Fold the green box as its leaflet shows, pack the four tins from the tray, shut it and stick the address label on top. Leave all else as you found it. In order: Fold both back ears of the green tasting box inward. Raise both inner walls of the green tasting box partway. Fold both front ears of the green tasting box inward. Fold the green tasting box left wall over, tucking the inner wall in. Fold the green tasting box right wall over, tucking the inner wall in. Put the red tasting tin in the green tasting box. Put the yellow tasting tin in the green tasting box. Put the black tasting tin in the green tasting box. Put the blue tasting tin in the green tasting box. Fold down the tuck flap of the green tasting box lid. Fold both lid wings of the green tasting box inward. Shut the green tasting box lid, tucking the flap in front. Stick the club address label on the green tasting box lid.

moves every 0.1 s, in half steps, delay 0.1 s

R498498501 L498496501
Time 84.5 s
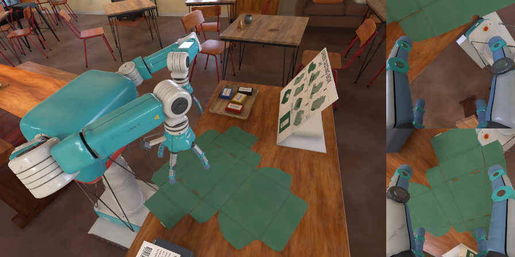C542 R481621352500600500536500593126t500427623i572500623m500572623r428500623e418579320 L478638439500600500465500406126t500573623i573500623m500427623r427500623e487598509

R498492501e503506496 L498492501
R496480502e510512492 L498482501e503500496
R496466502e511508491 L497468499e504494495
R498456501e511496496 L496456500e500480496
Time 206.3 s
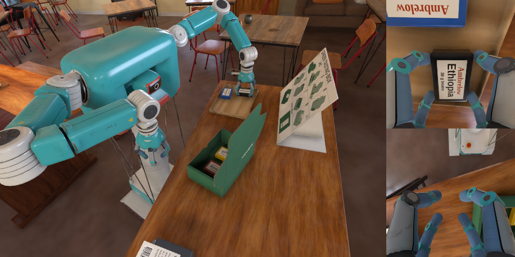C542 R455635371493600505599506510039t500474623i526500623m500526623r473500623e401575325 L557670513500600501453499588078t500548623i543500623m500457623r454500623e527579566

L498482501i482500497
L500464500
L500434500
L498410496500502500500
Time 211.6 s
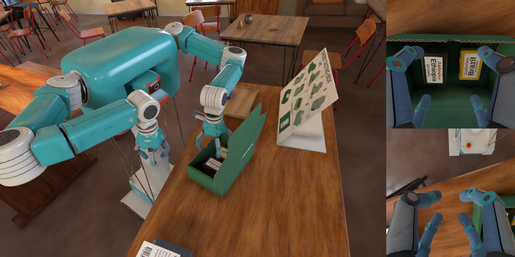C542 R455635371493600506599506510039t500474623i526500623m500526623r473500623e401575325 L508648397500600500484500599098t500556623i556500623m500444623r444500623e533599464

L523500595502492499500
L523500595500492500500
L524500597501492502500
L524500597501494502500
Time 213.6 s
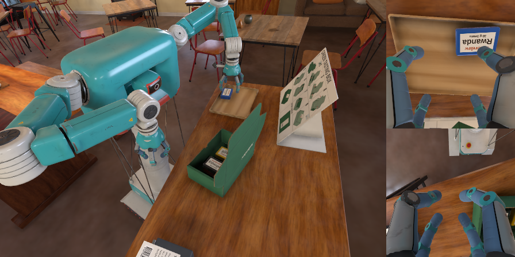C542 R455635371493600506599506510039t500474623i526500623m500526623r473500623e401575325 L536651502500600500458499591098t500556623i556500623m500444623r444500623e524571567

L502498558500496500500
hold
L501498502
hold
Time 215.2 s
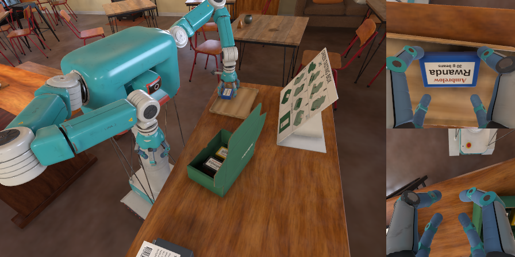C542 R454635371493600505599506510039t500474623i526500623m500526623r473500623e401575325 L535668513500600501454499589098t500556623i556500623m500444623r444500623e521572570

L503502501
L498506501
L498508501
hold
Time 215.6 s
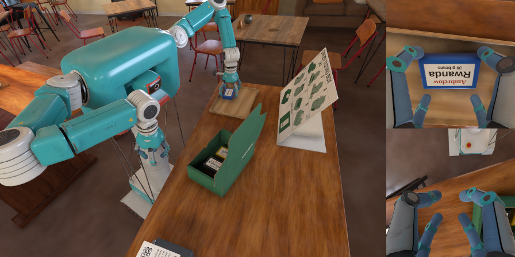C542 R454635371493600505599506510039t500474623i526500623m500526623r473500623e401575325 L536669513500600501454499589098t500556623i556500623m500444623r444500623e522573569

hold
hold
Lt500491500i491500500m500509500r509500500
Lt500487500i487500500m500512500r513500500
Li488500500m500512500r512500500
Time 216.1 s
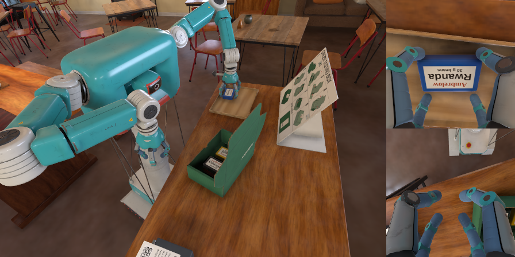C542 R455635371493600505599506510039t500474623i526500623m500526623r473500623e401575325 L536670513500600501454499589090t500551623i552500623m500449623r448500623e522574569

Li495500500m500505500r505500500
Lt500505500i496500500m500504500r504500500
Lt500499500i488500499m500512499r513500499
Lt500492499i480500497m500520497r520500497
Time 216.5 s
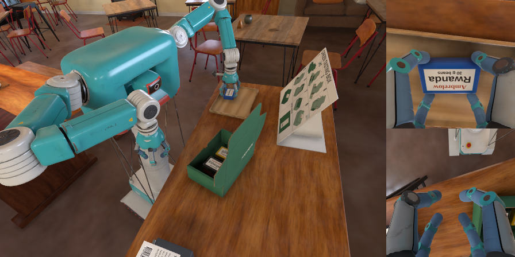C542 R455635371493600505599506510039t500474623i526500623m500526623r473500623e401575325 L536670513500600501454499589081t500548623i546500623m500454623r454500623e522574569

Lt500488499i479500497m500520497r519500497
L500490500i479500496r517500497
L500476500i479501496r516501497
L500452500i479501496r516501497
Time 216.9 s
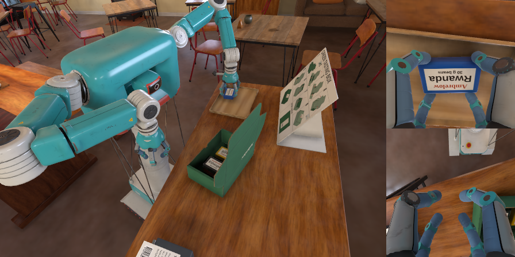C542 R455635371493600505599506510039t500474623i526500623m500526623r473500623e401575325 L537669513500600501454499589077t500547623i545500623m500456623r457500623e522573569

L500420500500496500500i479501496r516501497
L501410490500488500500i479501496r516501497
L505422472500480500500i479501496m501519496r517501497
L505450447500474500500i479502496m501519496r517502497
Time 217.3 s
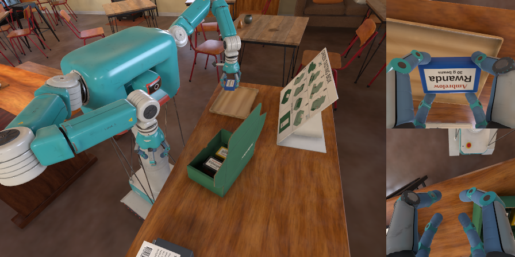C542 R454635371493600505599506510039t500474623i526500623m500526623r473500623e401575325 L537653511500600501449499586077t500547623i545500623m500456623r457500623e517563570

L496476418500470500500i479502496m501519496r516502497
L483492402500470500500i479502496m501519497r516502497e577582453
L474496400500472500500i479502496m501519497r516502497e578582439
L474496403500472500500i479502496m502519497r516502497e572578424
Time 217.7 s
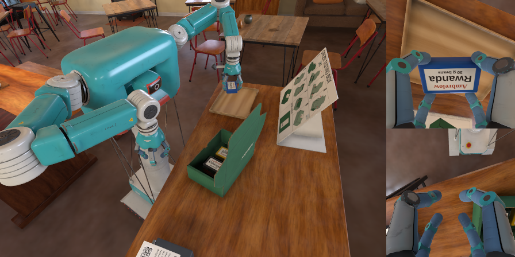C542 R455635371493600505599506510039t500474623i526500623m500526623r473500623e401575325 L535648493500600501432499573077t500547623i545500623m500456623r457500623e528574564

L475498404498470501500i479503496m502519497r516503497
L478496402498470501500i479503496m502519497r516503497
L480496401500470500500i479503496m502519496r516503497
L483496402500472500500i479503496m502519496r516503497
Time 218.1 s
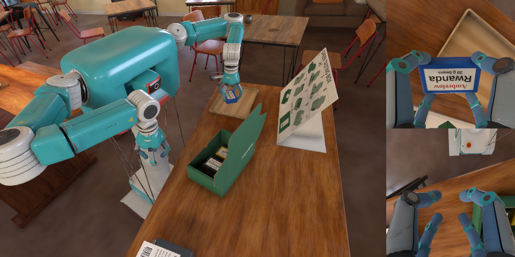C542 R455635371493600505599506510039t500474623i526500623m500526623r473500623e401575325 L531648472500600501417499556077t500547623i545500623m500456623r457500623e542590545

L483496402499472498500i479503496m502519497r516503497
L483496402499472498500i479504496m502519497r516504497
L483496402500472500500i479504496m502518497r516504497
L483496402500470500500i479504496m502518497r516504497
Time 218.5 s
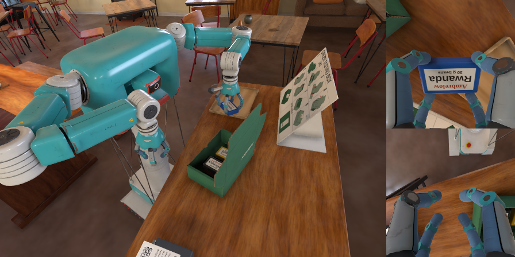C542 R455635371493600505599506510039t500474623i526500623m500526623r473500623e401575325 L527648450500600501407500537077t500547623i545500623m500456623r457500623e548599521

L483496402500470500500i479504496m503518497r516504497
L483494402499472498500i479504496m503518497r516504497
L483494402497472499500t500489499i479504496m503518497r516504497
L483496404498472501500i479504496m503518497r516504497
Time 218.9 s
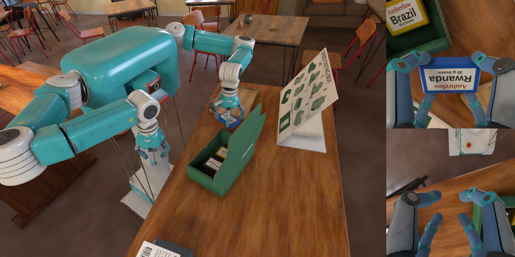C542 R455635371493600505599506510039t500474623i526500623m500526623r473500623e401575325 L524647428500600501401500516077t500547623i545500623m500456623r457500623e547602498

L483496404500472500500i479504496m503518497r516504497
L483498407499472498500i479504496m503518497r516504497e467490411
L483502411499474498500i478505496m503517497r516505497
L488524433499480498500i478505496m503517497r516505497
